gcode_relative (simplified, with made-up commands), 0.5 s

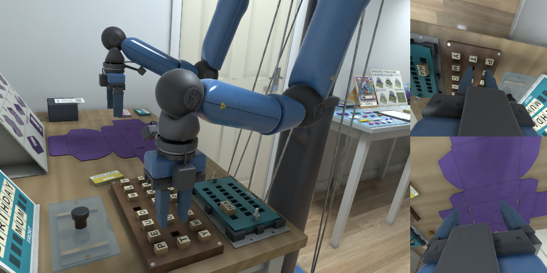R 475 -283 111, 0 0 -100, 0 -100 0, 94. L 485 272 59, 0 0 -100, 100 2 0, 29. Base. Camera 663 676 369, -47 -82 -33, -88 46 9

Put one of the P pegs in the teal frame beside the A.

T2 G91 G1 X21.5 Y8.9 Z-25.0
